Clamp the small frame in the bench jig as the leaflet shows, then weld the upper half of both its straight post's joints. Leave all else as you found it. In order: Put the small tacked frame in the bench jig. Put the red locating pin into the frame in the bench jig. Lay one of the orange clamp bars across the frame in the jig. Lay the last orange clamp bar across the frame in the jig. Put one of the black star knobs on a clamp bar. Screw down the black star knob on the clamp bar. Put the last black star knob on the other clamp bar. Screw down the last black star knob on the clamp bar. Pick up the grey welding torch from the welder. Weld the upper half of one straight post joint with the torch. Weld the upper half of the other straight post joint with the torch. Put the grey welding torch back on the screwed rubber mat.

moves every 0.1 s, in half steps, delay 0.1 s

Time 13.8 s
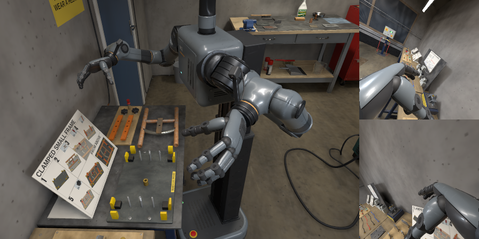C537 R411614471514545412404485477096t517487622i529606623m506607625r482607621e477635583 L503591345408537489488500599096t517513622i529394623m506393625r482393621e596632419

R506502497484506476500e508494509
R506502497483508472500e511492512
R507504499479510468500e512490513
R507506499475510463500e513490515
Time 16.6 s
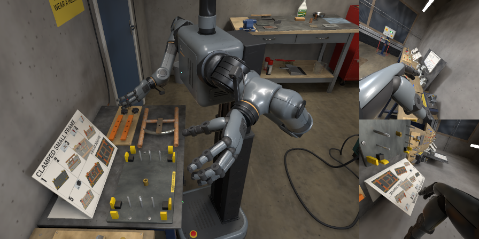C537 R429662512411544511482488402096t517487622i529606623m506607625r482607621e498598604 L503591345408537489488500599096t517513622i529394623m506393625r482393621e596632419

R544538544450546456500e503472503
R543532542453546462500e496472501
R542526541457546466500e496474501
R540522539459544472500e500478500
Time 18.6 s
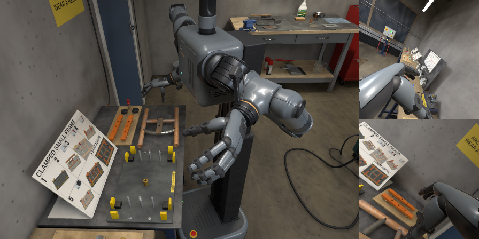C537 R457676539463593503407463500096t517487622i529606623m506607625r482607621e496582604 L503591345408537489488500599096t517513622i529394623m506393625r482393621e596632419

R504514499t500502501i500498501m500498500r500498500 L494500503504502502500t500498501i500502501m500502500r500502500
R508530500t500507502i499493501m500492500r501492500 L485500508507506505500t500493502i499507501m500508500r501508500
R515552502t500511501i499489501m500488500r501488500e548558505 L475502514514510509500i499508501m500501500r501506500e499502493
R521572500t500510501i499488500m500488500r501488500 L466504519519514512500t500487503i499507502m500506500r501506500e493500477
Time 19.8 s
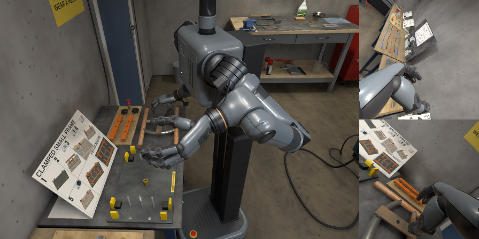C537 R465701538463593503407463499062t517508624i527585625m506587625r484587621e514606602 L479592360405506532526458587066t517491625i527410626m506407625r483405621e588637403

L450504528528520513500
L451504533526520511500t500511499
L454502539526520509500
L457500542528522504500
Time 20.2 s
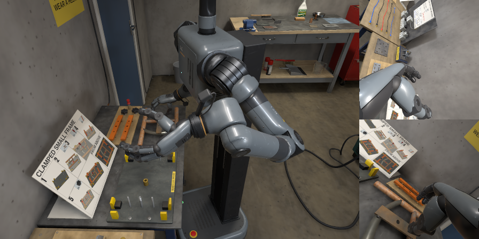C537 R465701538463593503407463500062t517508624i527586625m506586625r484587621e514606602 L468592368412490546543444571079t517501624i528405625m506405625r483405621e582640397

L459500544527524500500
L461500546527524500500
L459500547528522499500
L458500549528522499500
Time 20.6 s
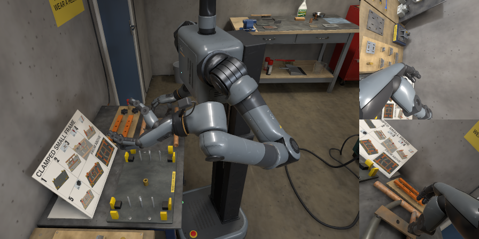C537 R465701538463593503407463500062t517508624i527586625m506586625r484587621e514606602 L460592379421479557554431548080t517501624i528405625m506405625r483405621e576640390

L459500547527524500500
L459500547527524500500
L460500549527524497500
L462502547526524496500
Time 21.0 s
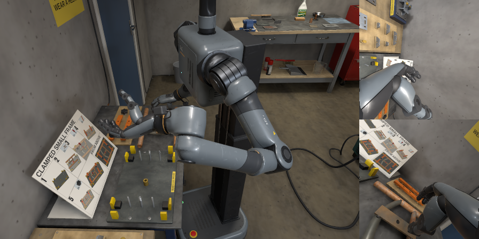C537 R465701538463593503407463500062t517508624i527586625m506586625r484587621e514606602 L451591390432466565560423522080t517501624i528405625m506405625r483405621e567642384

L465504550525522491500
L470506554525522489500
L474508555522522486500
L476510557521524481500
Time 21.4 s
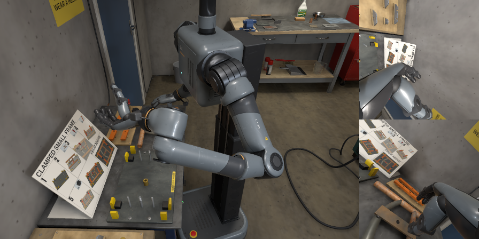C537 R465701538463593503407463500062t517508624i527586625m506586625r484587621e514606602 L445592402441459569554416497080t517501624i528405625m506405625r483405621e559642379

L477510555520524480500
L476510554521524481500
L477510555521524481500
L477512555521522481500
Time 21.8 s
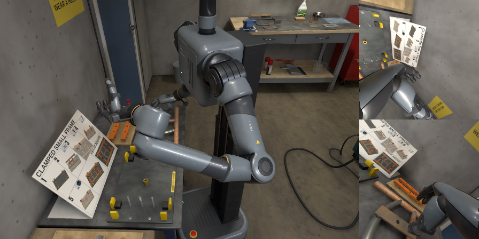C537 R465701538463593503407463500062t517508624i527586625m506586625r484587621e514606602 L440594414448456573539412474080t517501624i528405625m506405625r483405621e550640374

L479514554518522478500
L482518551517520477500
L486522547514518474500
L491526543510516472500
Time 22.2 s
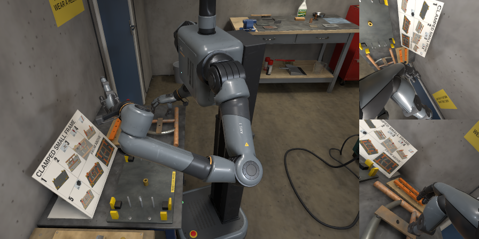C537 R465701538463593503407463500062t517508624i527586625m506586625r484587621e514606602 L436598426451455575517411458080t517501624i528405625m506405625r483405621e541640372

L492528542509516471500
L494530541509516468500
L494532541508516466500
L492532542506516468500
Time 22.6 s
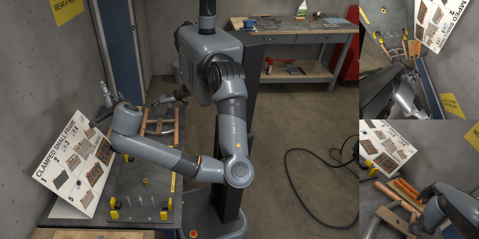C537 R465701538463593503407463500062t517508624i527586625m506586625r484587621e514606602 L434605435451462578490413451080t517501624i528405625m506405625r483405621e534638369

L492532539507514469500
L494534535508512466500
L497536527505510466500
L500538518502508466500
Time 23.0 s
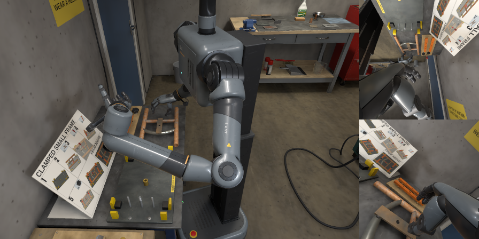C537 R465701538463593503407463500062t517508624i527586625m506586625r484587621e514606602 L433613443450471581464421450080t517501624i528405625m506405625r483405621e527637369

L501542513501506465500
L501544507498504464500
L501544504496502463500
L500544506496502463500
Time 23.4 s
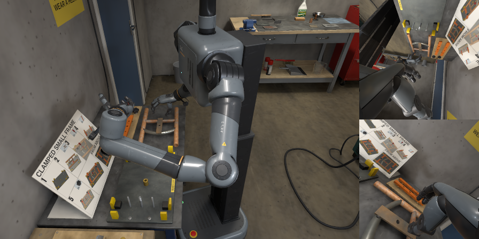C537 R465701538463593503407463500062t517508624i527586625m506586625r484587621e514606602 L433623445447486583442434452080t517501624i528405625m506405625r483405621e524635368

L500544506498502464500
L501544501498502464500
L503544495496498463500
L502542487495496464500
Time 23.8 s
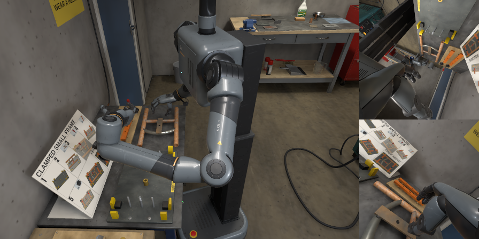C537 R465701538463593503407463500062t517508624i527586625m506586625r484587621e514606602 L433634446445503584426451453080t517501624i528405625m506405625r483405621e522634367

L504542478493494466500
L503540470493490466500
L503540468493488466500
L503540465492490467500
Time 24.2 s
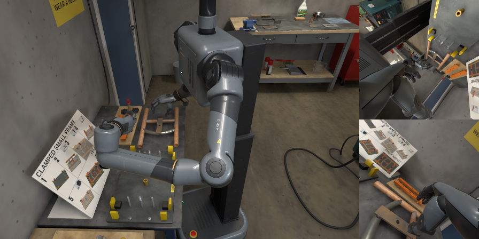C537 R465701538463593503407463500062t517508624i527586625m506586625r484587621e514606602 L434644439443522579419470450080t517501624i528405625m506405625r483405621e522631365

L503540465492490467500
L503538465492488467500
L504536462492486467500
L505536458492486467500
